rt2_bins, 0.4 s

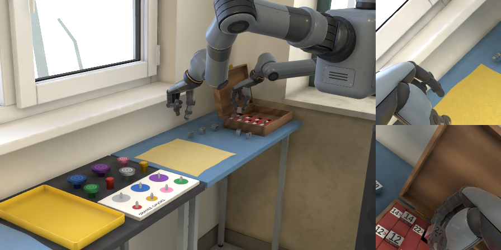R 612 -185 76, -6 5 -100, 99 15 -5, 16, tips 17 31 123, 25 64 125, 6 63 125, -14 43 56. L 520 292 159, 1 0 -100, -100 0 -1, 19, tips 16 -22 124, 26 -71 125, 6 -44 75, -13 -40 67. Base. Camera -543 1459 618, 63 -71 -30, -74 -67 3

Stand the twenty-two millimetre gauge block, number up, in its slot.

0 127 129 123 127 125 132 252 128 128 128 128 128 128 128 128 128 128 128 128 128 128 128 128 128 128 207 128 128 128 128 128 128 128 128 128 128 128 128 128 128 128
